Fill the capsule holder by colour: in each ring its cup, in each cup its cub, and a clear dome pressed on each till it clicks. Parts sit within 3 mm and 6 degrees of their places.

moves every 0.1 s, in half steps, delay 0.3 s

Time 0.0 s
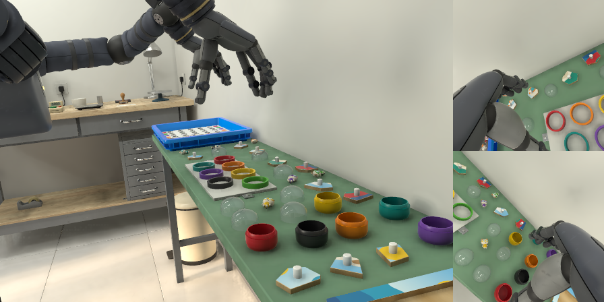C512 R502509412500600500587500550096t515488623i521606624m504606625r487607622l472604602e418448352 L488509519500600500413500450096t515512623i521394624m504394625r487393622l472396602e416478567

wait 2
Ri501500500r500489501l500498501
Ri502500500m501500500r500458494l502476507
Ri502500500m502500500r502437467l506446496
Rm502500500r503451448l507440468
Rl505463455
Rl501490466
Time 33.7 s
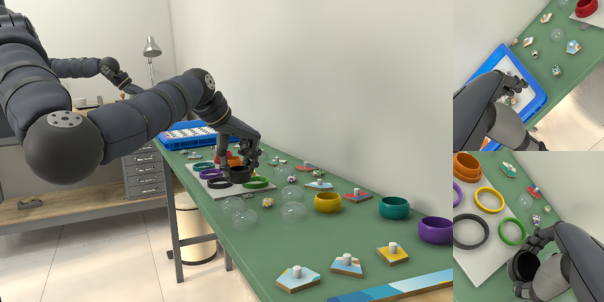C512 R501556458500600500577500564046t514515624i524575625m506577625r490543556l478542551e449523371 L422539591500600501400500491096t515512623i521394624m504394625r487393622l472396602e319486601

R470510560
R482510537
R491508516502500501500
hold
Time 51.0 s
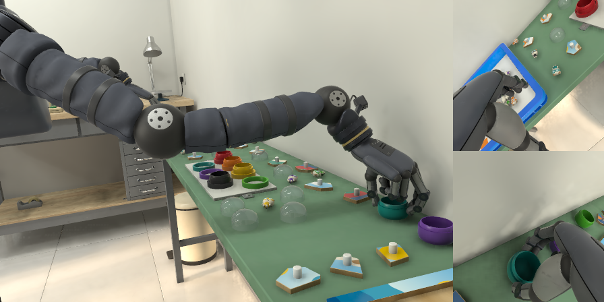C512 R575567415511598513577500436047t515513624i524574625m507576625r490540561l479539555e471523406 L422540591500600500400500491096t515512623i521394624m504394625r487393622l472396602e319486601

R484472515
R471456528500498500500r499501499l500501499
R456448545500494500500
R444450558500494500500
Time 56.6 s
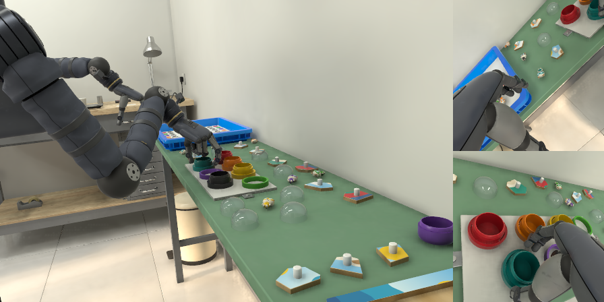C512 R479564518506598516594500466064t515507624i523586626m506586625r490542563l478540557e437553449 L417539580500600499400500491096t515512623i521394624m504394625r487393622l472396602e315485599

R498486499r500499501l500500501e467498533
R501498498497500500500
R501500498r500499501
hold
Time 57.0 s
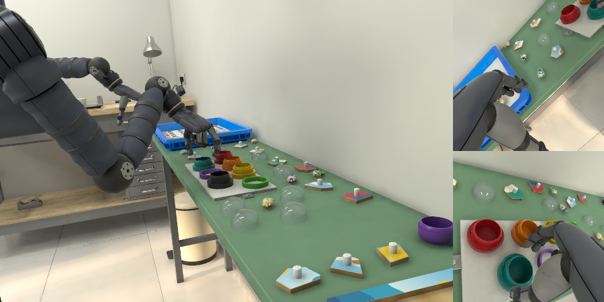C512 R479557518503599510594500466064t515507624i523586626m506586625r490541565l479539559e429553459 L417539580500600499400500491096t515512623i521394624m504394625r487393622l472396602e315485599

hold
hold
hold
R507498488500498500500
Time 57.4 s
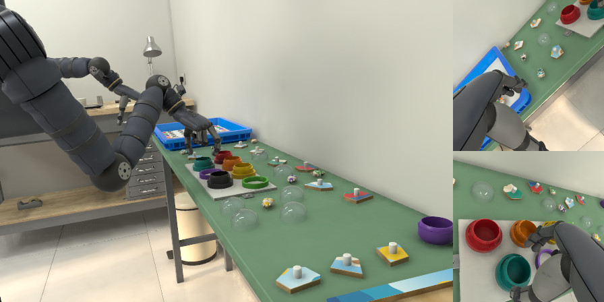C512 R479557518503599510594500466064t515507624i523586626m506586625r490540566l478539560e429553459 L417539580500600499400500491096t515512623i521394624m504394625r487393622l472396602e315485599

R512494474499496502500
R520490450496492502500e505510471
R529488432494488501500e506514459
R532486421494484501500e512514451
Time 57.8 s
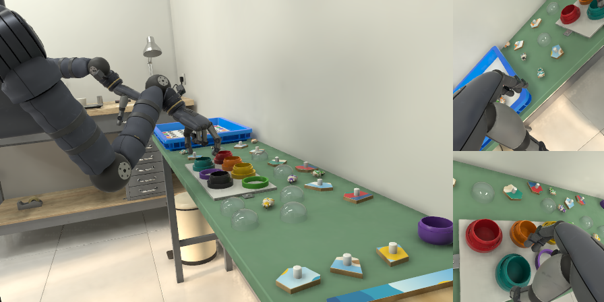C512 R480557516503600509594500467064t515507624i523586626m506586625r490540566l478539560e430553457 L417539580500600499400500491096t515512623i521394624m504394625r487393622l472396602e315485599

R534484418494484501500e517512448
R534484415494484501500e518508446
R536484417494484501500
R533484420494486501500
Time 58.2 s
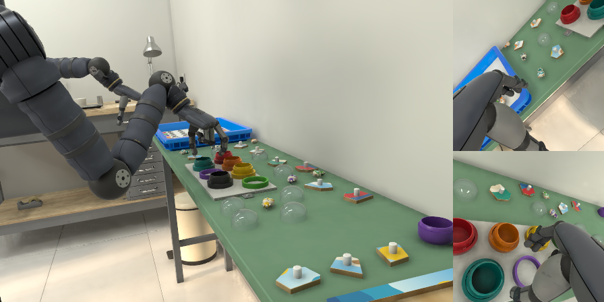C512 R485554502501600506597500476064t515507624i523586626m506586625r490540566l478539560e432556447 L417540580500600499400500491096t515512623i521394624m504394625r487393622l472396602e315485599

R530484427494488501500
R522488444494490501500
R515492464497494500500
R508498483
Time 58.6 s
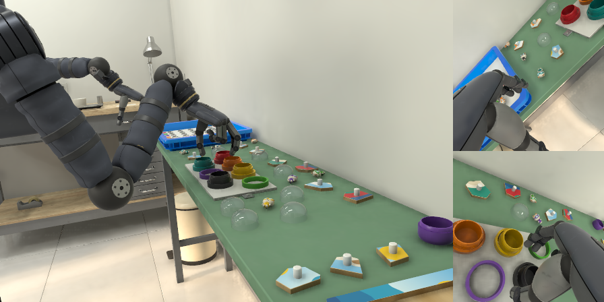C512 R492551484500600502599500487064t515507624i523586626m506586625r490540566l478539560e436557435 L417539580500600499400500491096t515512623i521394624m504394625r487393622l472396602e315485599

R501500496498498499500
R500500500
R500500500500500500500
hold
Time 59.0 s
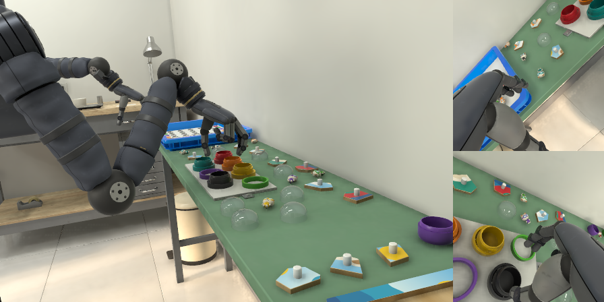C512 R495549477500600501600500491064t515507624i523586626m506586625r490540566l478539560e437557432 L417539580500600499400500491096t515512623i521394624m504394625r487393622l472396602e315485599

B500500496
B500500488
B500500479
R501500498 B500500470
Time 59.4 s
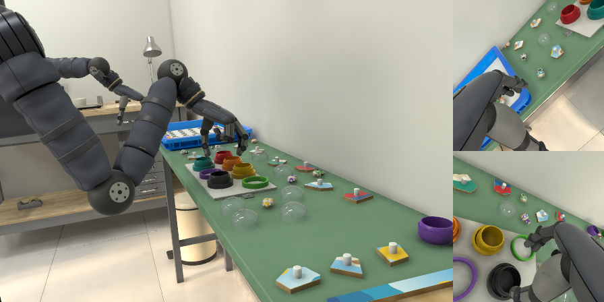C512 R495549477500600500600500491064t515507624i523586626m506586625r490540566l478539560e437557432 L417539580500600499400500491096t515512623i521394624m504394625r487393622l472396602e315485599

B500500462
L501500498 B500500454
R500500497 B500500448
L501500498 B500500442
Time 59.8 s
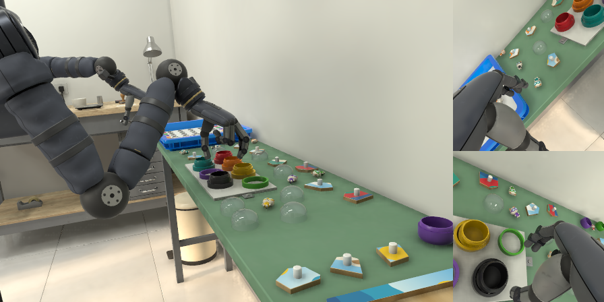C512 R496549465500600500599500483064t515507624i523586626m506586625r490540566l478539560e434557425 L426539574500600499400500500096t515512623i521394624m504394625r487393622l472396602e327485602

B500500436
L501498498 B500500430
R501500498500502500500 B500500426
B500500422
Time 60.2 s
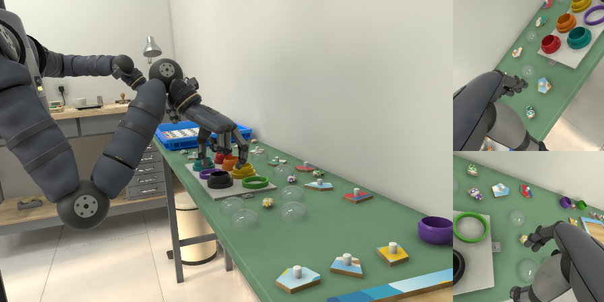C512 R494549442500600500594500466064t515507624i523586626m506586625r490540566l478539560e426557413 L444540561500600499401500517096t515512623i521394624m504394625r487393622l472396602e351485606

R498498499 L501500498500502500500 B500500420
B500500418
B500500417
B500500416
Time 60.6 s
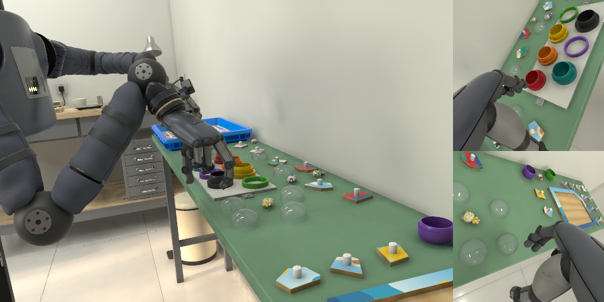C512 R485549411500600500583500445064t515507624i523586626m506586625r490540566l478539560e412557399 L464539539500600499408500539096t515512623i521394624m504394625r487393622l472396602e384485604

B500500417
B500500419
R500500500 B500500422
B500500425
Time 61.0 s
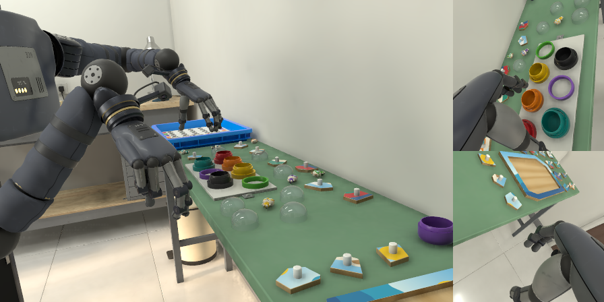C512 R467549382500600500567500426064t515507624i523586626m506586625r490540566l478539560e394557388 L479539511499600499421500561096t515512623i521394624m504394625r487393622l472396602e417485594

B500500429
B500500435
L499500502 B500500441
B500500448
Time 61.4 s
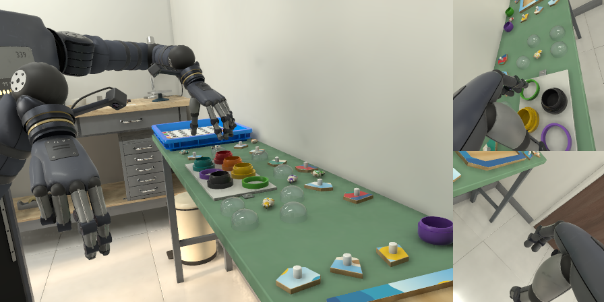C512 R446549360500600500549500413064t515507624i523586626m506586625r490540566l478539560e376557382 L486539482499600500437500578096t515512623i521394624m504394625r487393622l472396602e445485577

B500500454
R502500501 B500500462
L499500502 B500500470
B500500479
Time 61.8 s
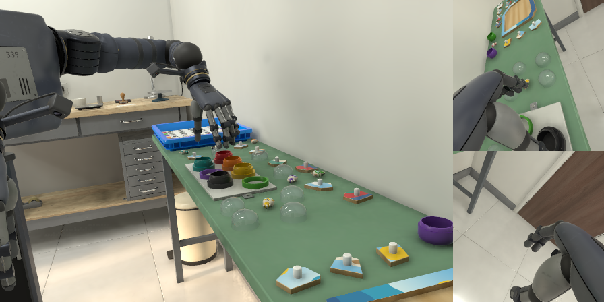C512 R428549347500600500534500406064t515507624i523586626m506586625r490540566l478539560e362557380 L487539462499600500450500587096t515512623i521394624m504394625r487393622l472396602e462485562

L500500503 B500500487
R503498502500498500500 L500500503500498500500 B501500495
B509500499
R502500501 B522500501
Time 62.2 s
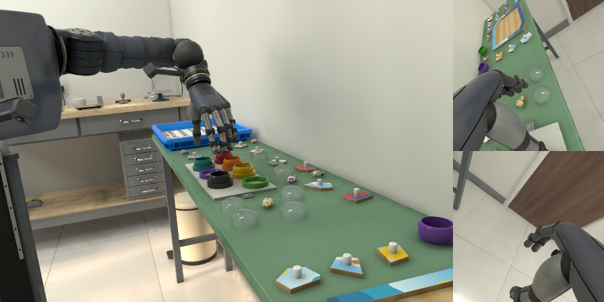C512 R419549343500600500527500404064t515507624i523586626m506586625r490540566l478539560e356557381 L487539453499600500456500590096t515512623i521394624m504394625r487393622l472396602e468485555

R502504497 B537500500
B549500500
B557500500
B560500500
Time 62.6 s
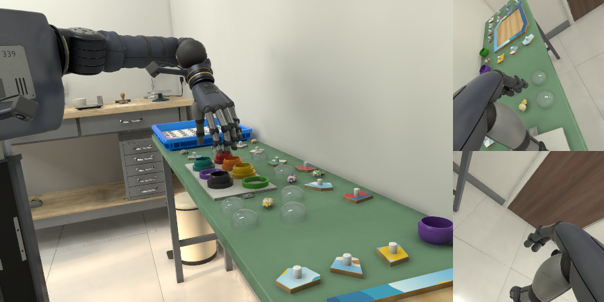C512 R425549338501600500528499404064t515507624i523586626m506586625r490540566l478539560e363557375 L493539448500600500456500590096t515512623i521394624m504394625r487393622l472396602e475485549

B559500500
L499498502 B553500500
B544500500
B532500500
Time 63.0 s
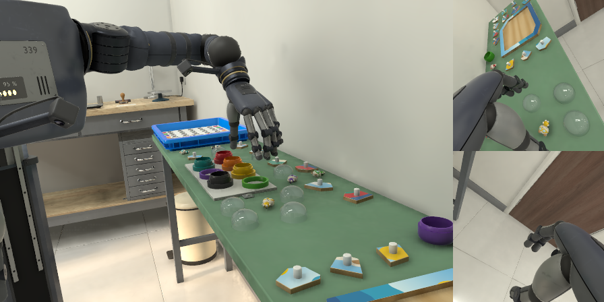C512 R446549321500600500528500404064t515507624i523586626m506586625r490540566l478539560e382557359 L513540432499600500456500590096t515512623i521394624m504394625r487393622l472396602e494485534

B518500500
B505500502
B500500508
B499500519
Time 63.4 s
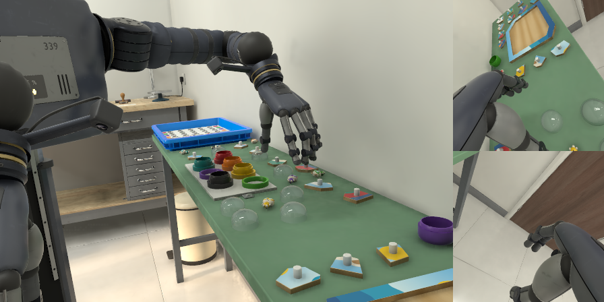C512 R458550312500600500528500404064t515507624i523586626m506586625r490540566l478539560e394557350 L525540422499600500456499590096t515512623i521394624m504394625r487393622l472396602e506485524

B500500530
R506502499 L504502501 B500500539
B500500547
R500498503 B500500555
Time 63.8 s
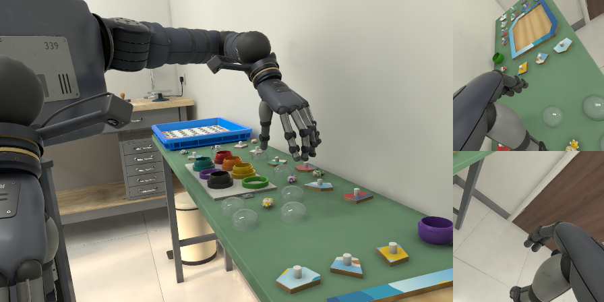C512 R463549316500600500533500406064t515507624i523586626m506586625r490540566l478539560e398557350 L524539429499600500451500587096t515512623i521394624m504394625r487393622l472396602e501485530

B500500562
L499500502 B500500569
B500500574
B500500577
